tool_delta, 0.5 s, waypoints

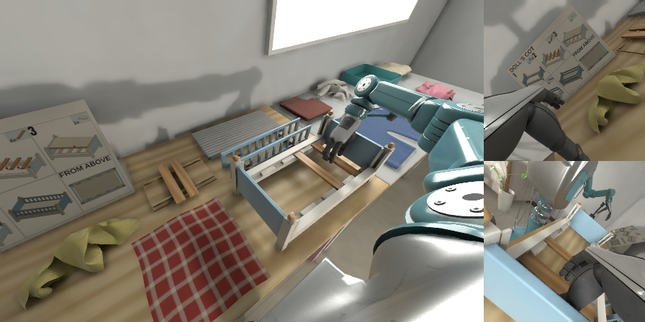R 320 456 468, 4 100 -6, -82 0 -57, 38, tips 15 20 124, 21 73 126, 4 74 125. L -473 382 47, 0 100 0, 58 0 -81, 96, tips 15 12 123, 21 -106 124, 4 -106 125. Base. Head -35 46. Camera 1303, 0 72 70, 100 0 0

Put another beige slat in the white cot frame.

R496539414500491500501t500499500i500501500m500500500 L500500500 E500500
